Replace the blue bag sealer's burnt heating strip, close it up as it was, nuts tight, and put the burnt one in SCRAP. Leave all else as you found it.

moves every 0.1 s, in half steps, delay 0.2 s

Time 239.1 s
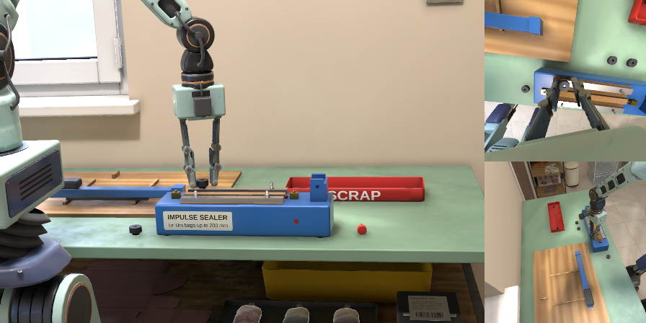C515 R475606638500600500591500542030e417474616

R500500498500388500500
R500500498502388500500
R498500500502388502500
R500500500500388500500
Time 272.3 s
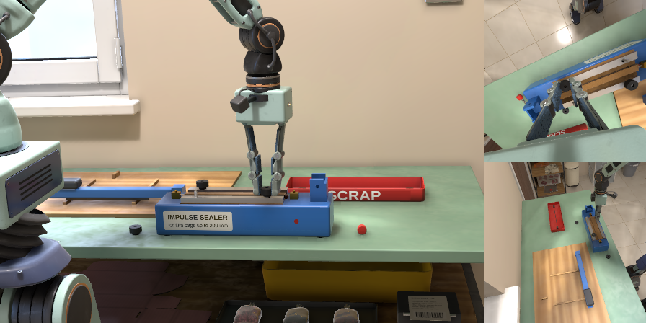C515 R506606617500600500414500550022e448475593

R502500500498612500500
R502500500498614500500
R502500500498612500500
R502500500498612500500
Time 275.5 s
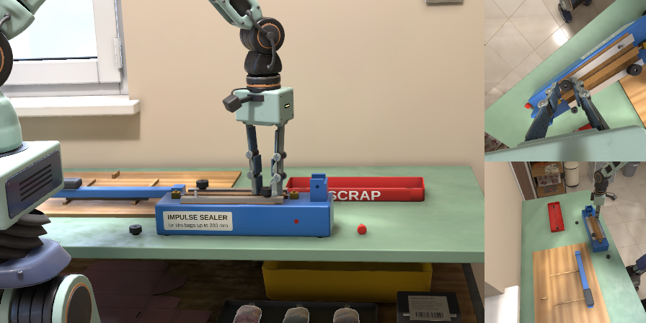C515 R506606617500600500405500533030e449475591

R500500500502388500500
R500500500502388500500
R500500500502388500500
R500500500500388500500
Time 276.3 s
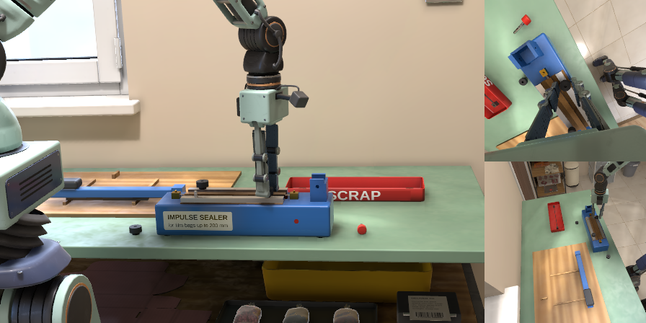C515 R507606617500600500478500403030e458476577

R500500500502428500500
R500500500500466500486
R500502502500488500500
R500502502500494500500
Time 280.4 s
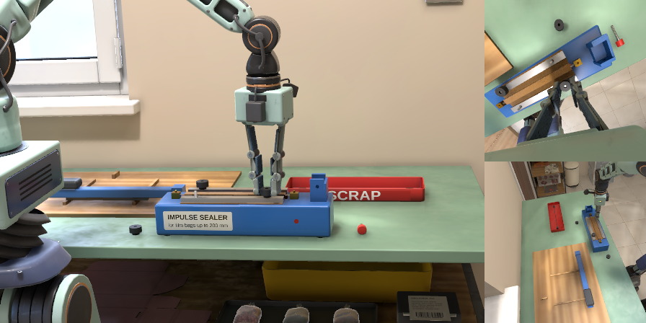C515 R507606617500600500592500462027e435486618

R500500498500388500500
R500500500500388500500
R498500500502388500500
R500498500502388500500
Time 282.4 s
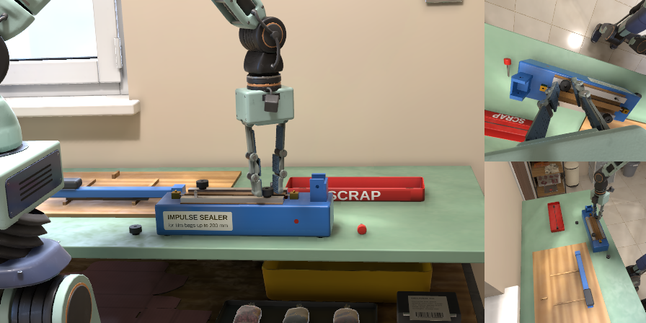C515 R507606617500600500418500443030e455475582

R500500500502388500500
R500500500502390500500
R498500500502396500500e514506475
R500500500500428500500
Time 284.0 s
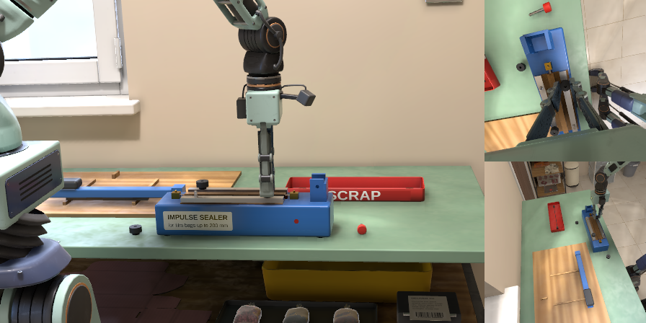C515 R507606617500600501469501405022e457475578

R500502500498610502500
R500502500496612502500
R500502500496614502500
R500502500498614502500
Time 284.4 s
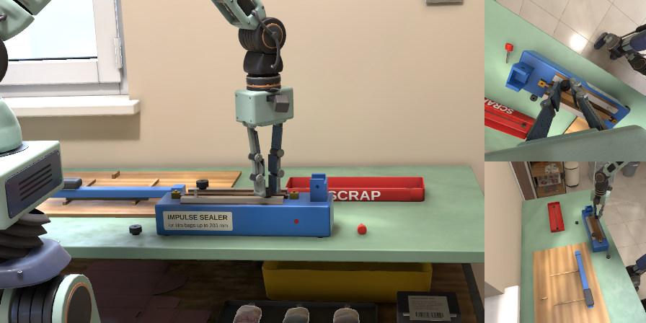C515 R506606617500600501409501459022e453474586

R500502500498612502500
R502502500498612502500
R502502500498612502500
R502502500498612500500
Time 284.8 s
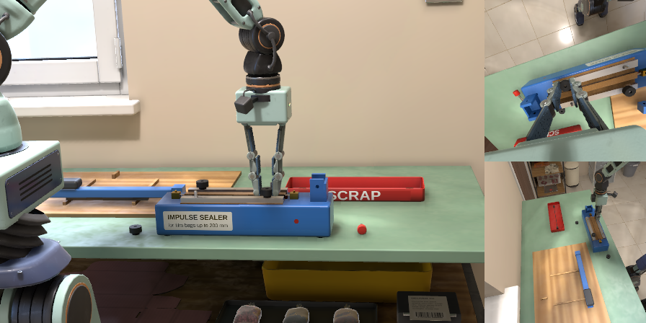C515 R506606617500600501409500541022e449475593

R502504500498614500500
R502504500498612500500
R502504500498612502500
R502504500498612502500
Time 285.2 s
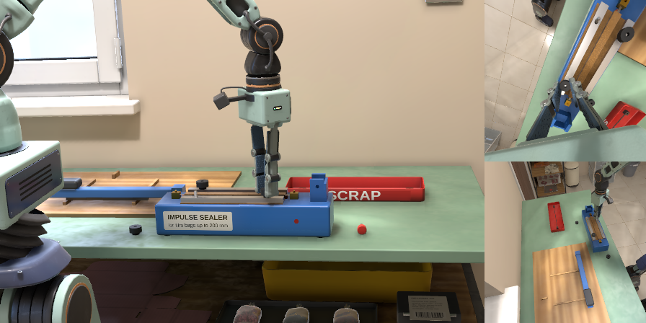C515 R506606617500600501470499595022e444476600

R502504500496614500500
R502504498496612500500
R502504498498610500500
R502504498498612500500
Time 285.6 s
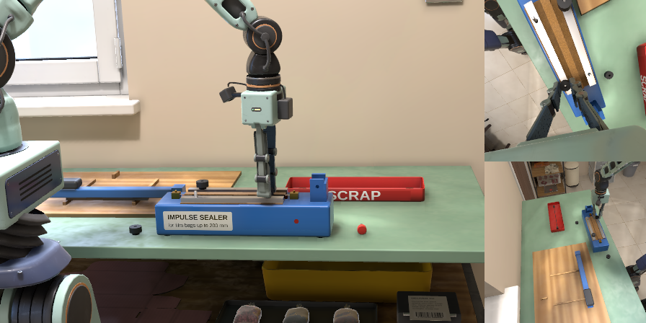C515 R506606617500600501550500586022e440479607

R502504498496612502500e480528542
R502504498496614502500
R502504498496610500500
R502504498498604500500
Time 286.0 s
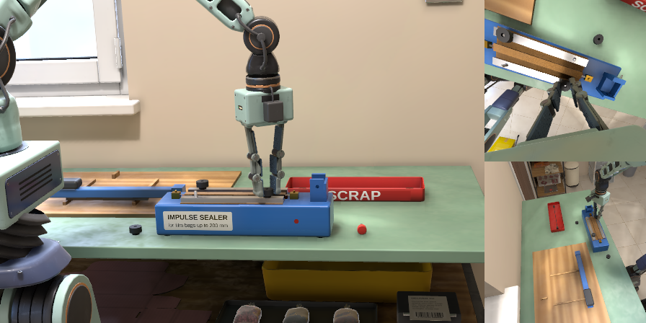C515 R506606617500600501598500521022e436484615

R502504498498572500500
R502504498498526500510
R502504498498466500508
R502504498498414500500
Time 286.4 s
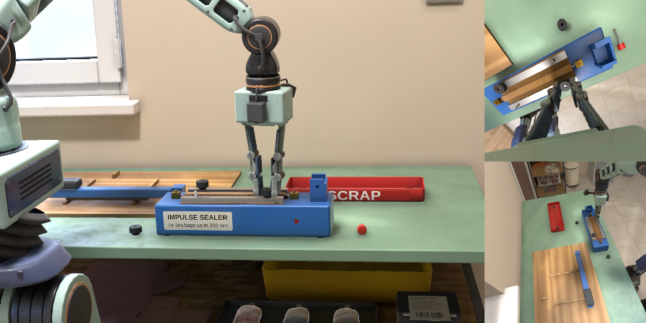C515 R506606617500600501591500460022e434487619

R500500500500392500500
R498498500502388500500
R498500500502386500500
R500500500500388500500
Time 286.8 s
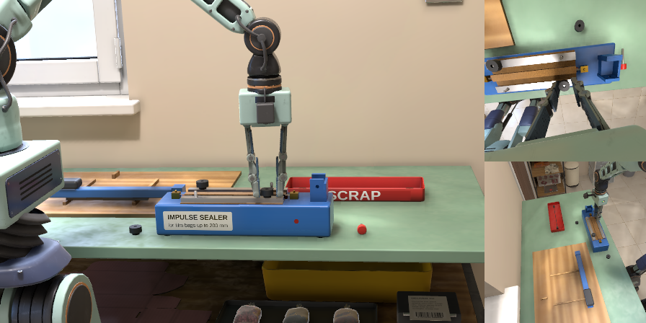C515 R507607617500600500598500519030e437483613

R500498500500390500500
R500500500502388500500e515486470
R500500500502388500500
R500500500500388500500
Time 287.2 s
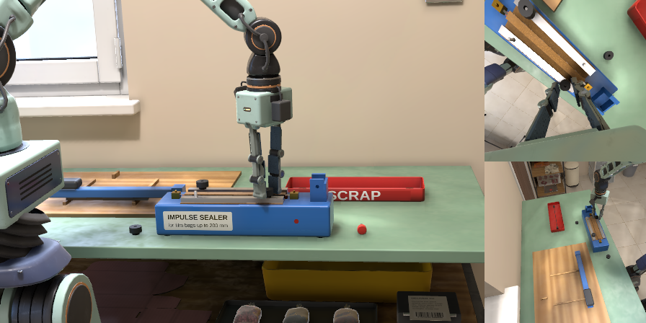C515 R507607617500600500551500586030e441479607

R500498500500388500500
R500500500502388500500
R500500500502388500500
R500500500502388500500
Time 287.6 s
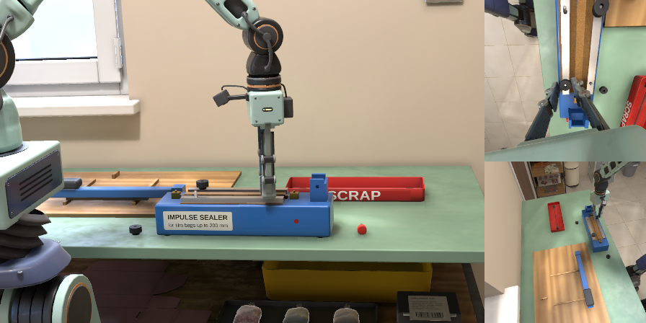C515 R506607617500600500471500596030e445477600

R500500500500388500500
R500500500500390500500
R500498500502388500500
R500498500502388500500
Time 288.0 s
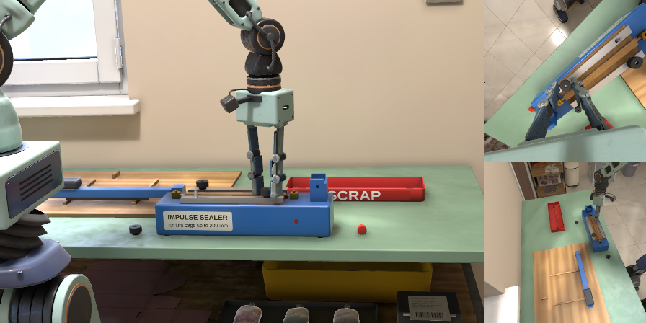C515 R507607617500600500410500543030e449475592

R500500500502388500500
R500500500502388500500
R500500498502388500500
R500500500500390500500
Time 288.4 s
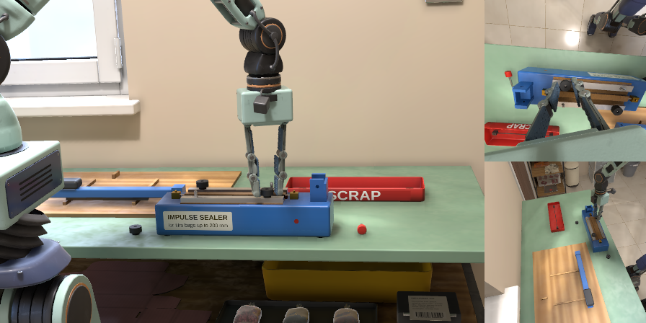C515 R507607617500600500408500461030e454475584

R500500500500388500500
R500500500502388500500
R498500500502388500500
R498500500502396500500
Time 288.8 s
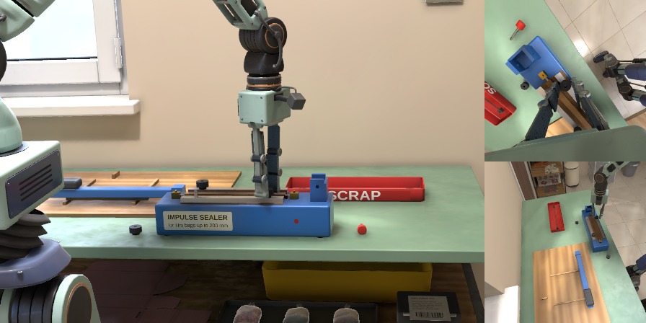C515 R507607617500600500466499406030e458476577

R500500500502428500500
R502500500500464500482
R500502500500488500500
R500502500500496500500
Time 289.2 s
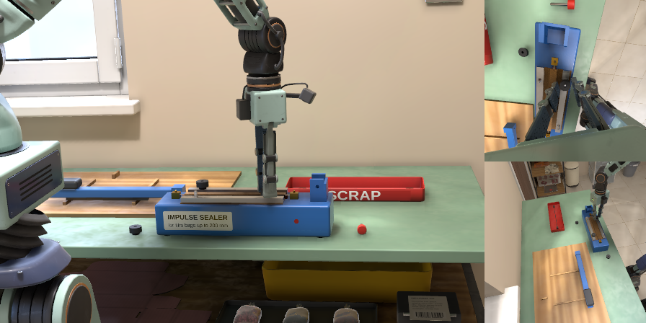C515 R507607617500600500529500404030e461477572

R500502498500498500500
hold
hold
R500502498500544500500
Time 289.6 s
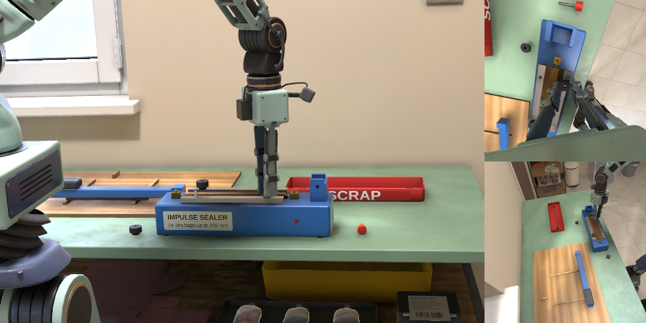C515 R507607617500600500533500406022e461477572

R500502498500588500500
R500502498498608500500
R500502498498606500500
R500502500498608502500
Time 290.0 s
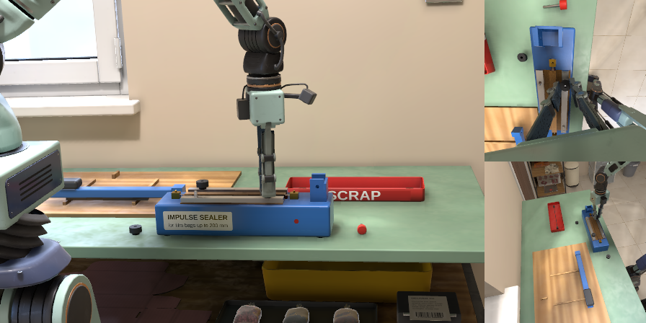C515 R507607617500600500493500400022e458476576

R500502500498606502500
R500504500498604502500
R500504500496606502500
R500504500496606502500e478502544
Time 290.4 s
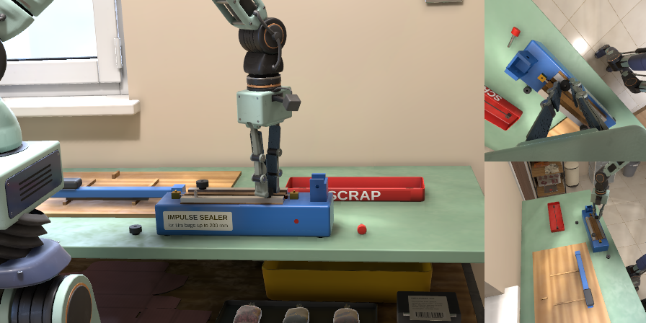C515 R506607617500600501423501436022e455475582

R500504500498604502500
R500504500498606500500
R500504500498608502500
R502504500498606502500
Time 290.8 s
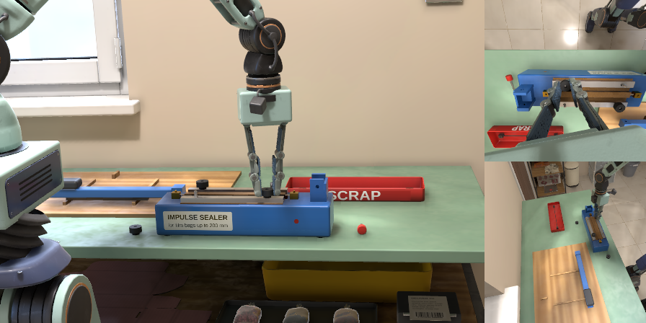C515 R506607617500600501400500509022e450474590

R502504500496606502500
R502504500498604502500
R502504500498606500500
R502504500498606500500
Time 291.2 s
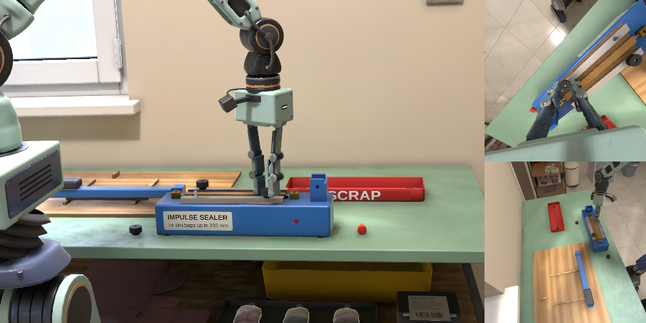C515 R506607617500600500437500577022e446476597

R502504500498606500500
R502504500498606500500
R504504500498600502500
R504504500498570500500
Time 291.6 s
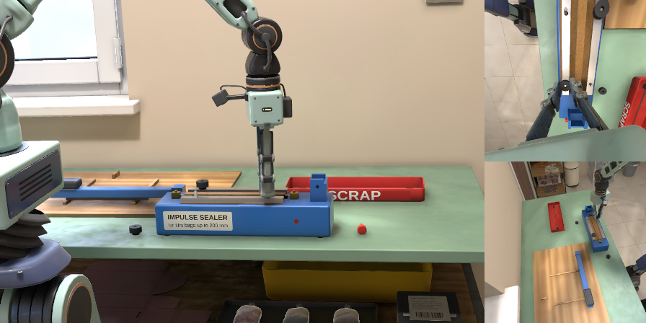C515 R506606617500600501510499600022e442478604

R502504498498536500500
hold
hold
R502504498500504500511
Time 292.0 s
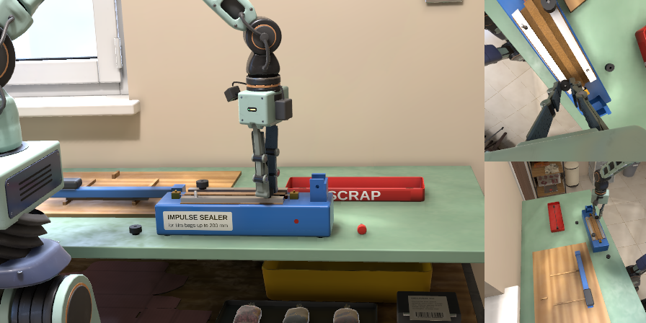C515 R506606617500600500549500587022e441479607

hold
hold
R500500502
R500496502
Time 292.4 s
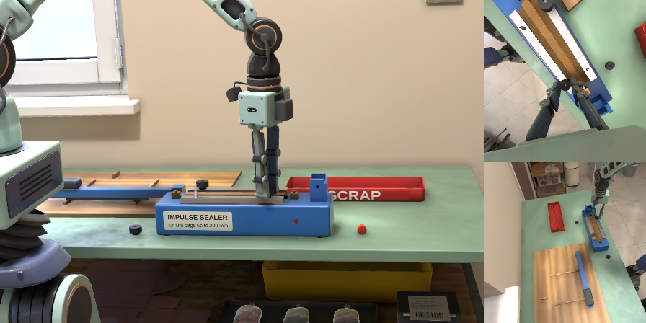C515 R507607617500600500551500586034e441479607

R500484502
R500468500
R500460500
R494460501500494500500
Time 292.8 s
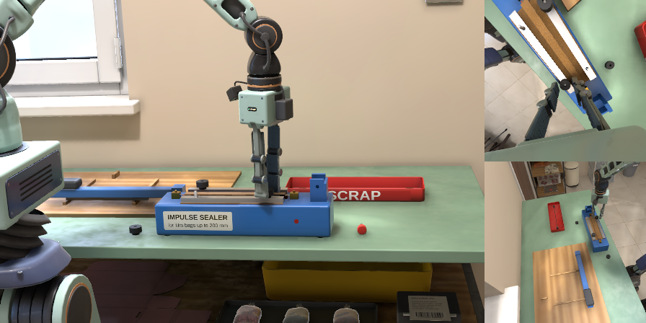C515 R507605617500600500551500586033e440478606

R463458508498468500500
R425456513500440500500
R401468518500428500500
R393486518500424500500
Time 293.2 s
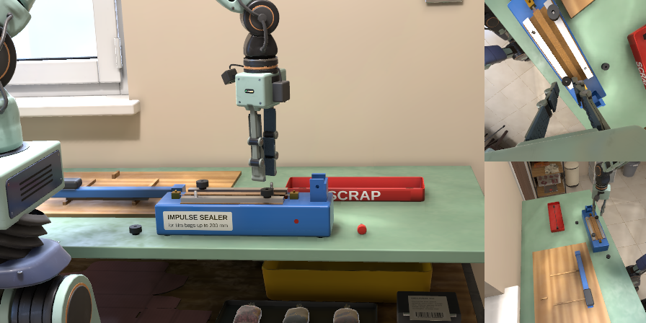C515 R501596618500600500537500593033e432469602

R391502519500424500500
R389506519500426500500
R391510517498426502500
R393516518498426502500
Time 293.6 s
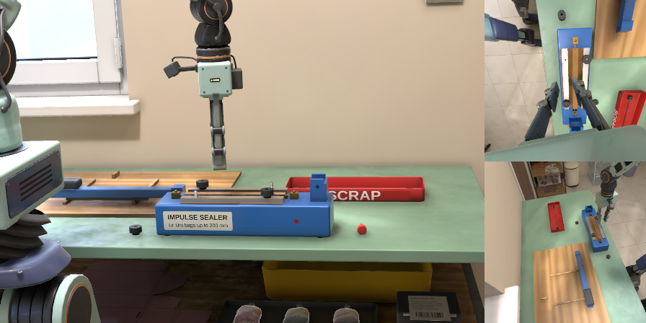C515 R478593622501600500480500598033e421459596

R393522518500426502500
R395528518500426502500
R403542515500424502500
R417556512500430502500
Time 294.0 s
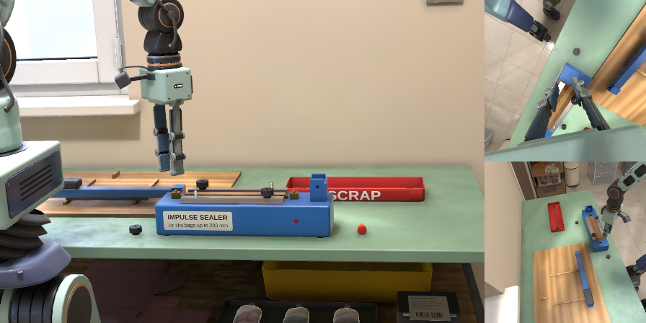C515 R455597626500600500432500573033e414456593

R450556507500458502500
R482548502
R500544500
R502544502502500500500
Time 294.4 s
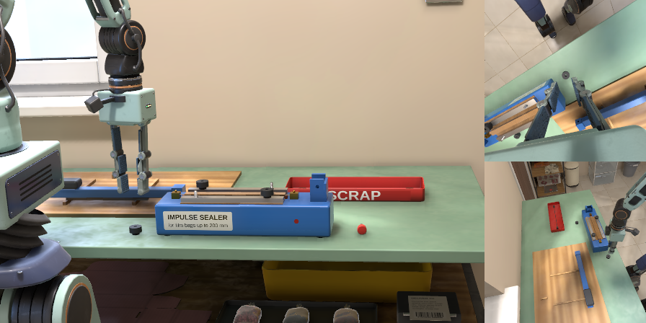C515 R440608628500600499408500539033e416460600

R502544500
R500540500
R500526500
R502512500
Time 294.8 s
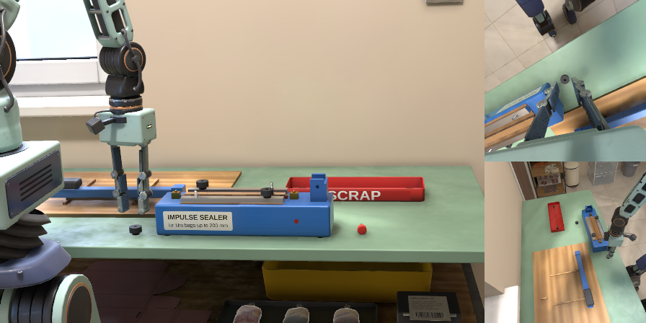C515 R441618628500600500408500539033e421466606

R500502500
hold
hold
hold
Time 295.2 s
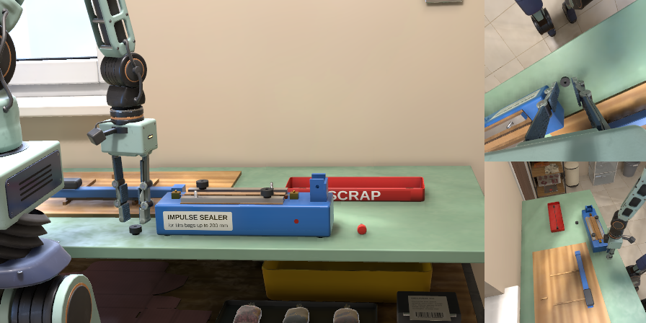C515 R441620629500600500408500539033e422467607

R500504500
R500510498500502500500
R500522498
R500530500
R500524500
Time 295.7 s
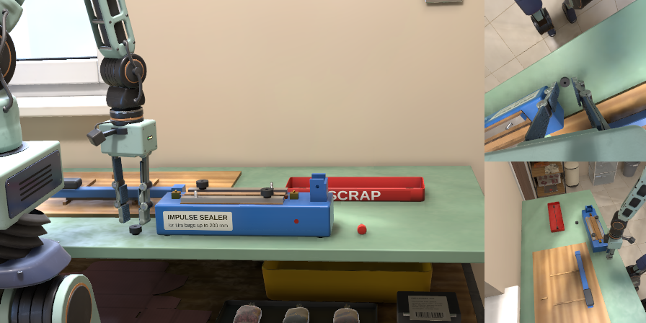C515 R441622628500600500408500540033e423469608

R502512500500500500483
hold
hold
R498500500500498500500
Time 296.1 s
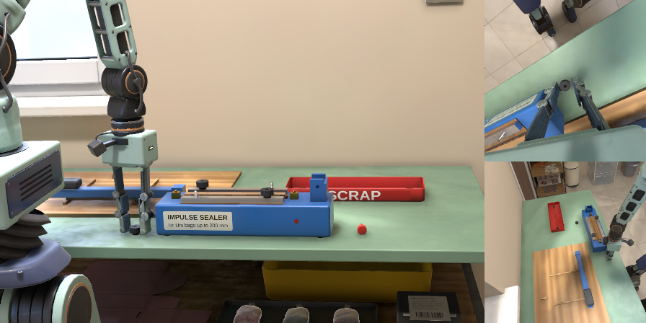C515 R441626628500600500408500540028e425472610

hold
R500500500500500500491
hold
hold
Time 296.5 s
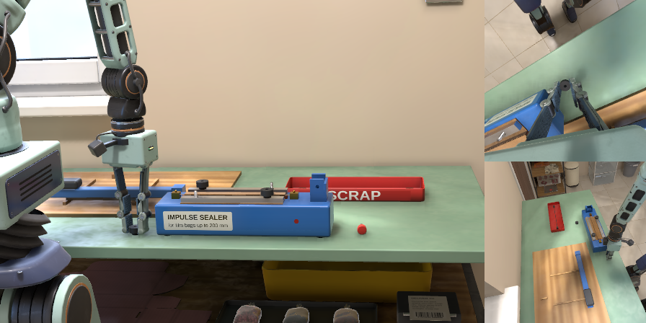C515 R441626628500600500408500539022e425472610

hold
R500488500
R500472500500492500500
R506446499500454500500
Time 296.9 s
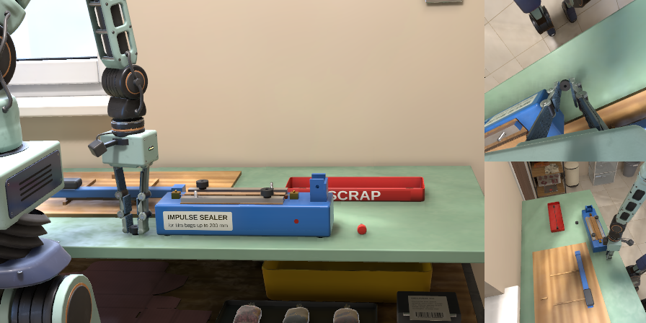C515 R441625628500600500408500540022e425471609

R514426497500414500500
R526418495500396500500
R540420494500390500500e507458423
R552430493500390502500e517470430
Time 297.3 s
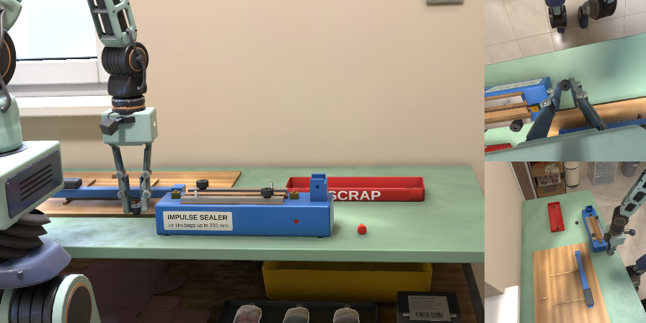C515 R443611628500600500401500487022e423461597

R560438492500390502500
R569450491502392500500
R577462488502390500500
R581488488500390500500
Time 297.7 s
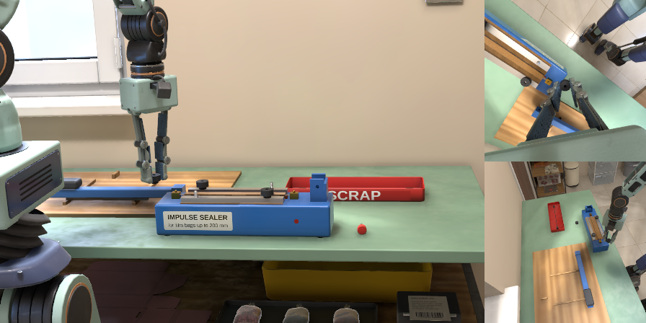C515 R456597626500600500441500419022e428456583

R575516489500394500500
R552536493502410500500
R526540495502432498500
R506526499502464498500
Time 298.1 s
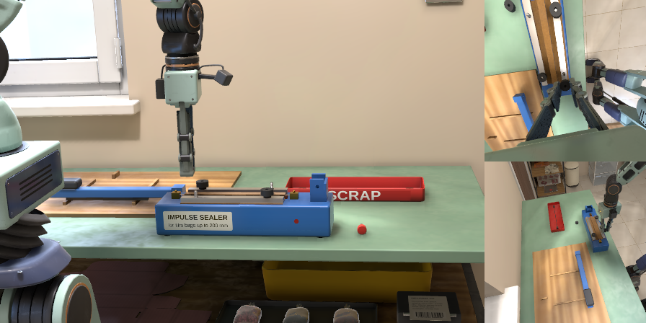C515 R471599623499600499513500401022e441461577

hold
hold
hold
R500502500500500500500
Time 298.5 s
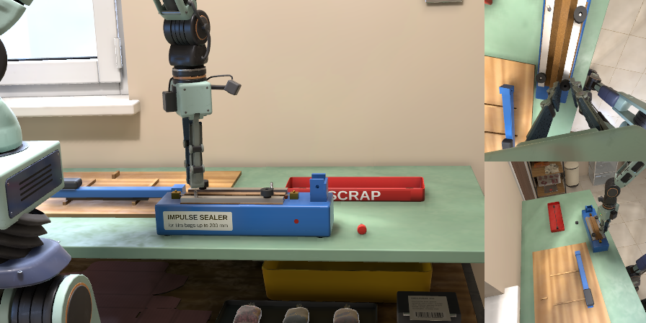C515 R472602623500600500529500404022e443463578

R500506500
R498508500
R498508500
R500510500
R500512500
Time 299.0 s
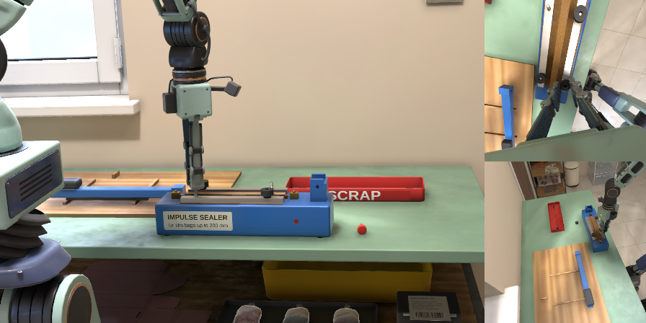C515 R472603623500600500529500404022e444464578

R500508500
hold
hold
R500504500
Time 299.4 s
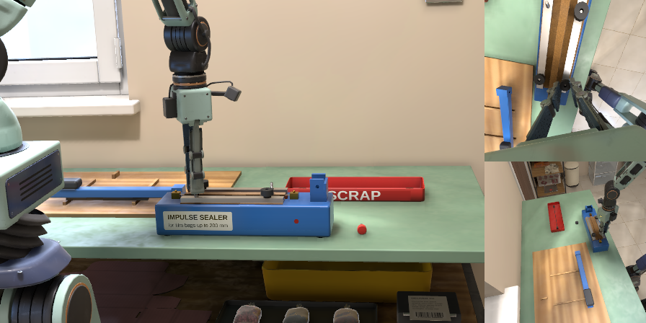C515 R472605623500600500529500404022e445465579

R500510500
hold
R502504500500508500500
R502504500500544500500
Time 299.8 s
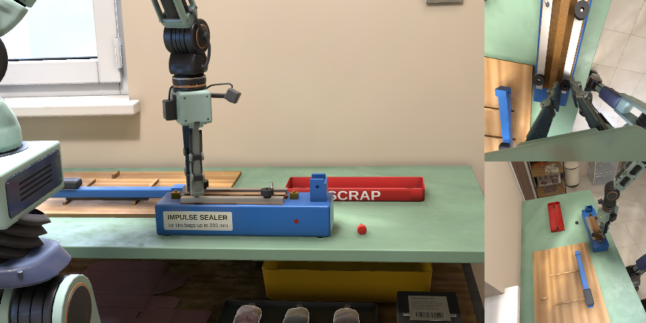C515 R472606623500600500529500404022e445465580

R502504500500582500500
R502504500498602500500
R502504500498608500500
R500504500498608500500
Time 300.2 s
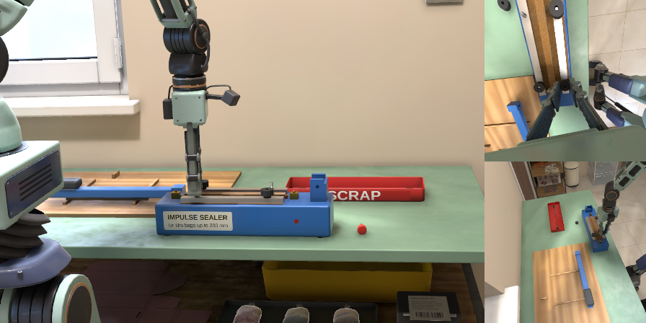C515 R472606623500600500480500402022e442464583

R500504500498606500500
R500504500498608500500
R500504500498606500500
R500506500498608502500
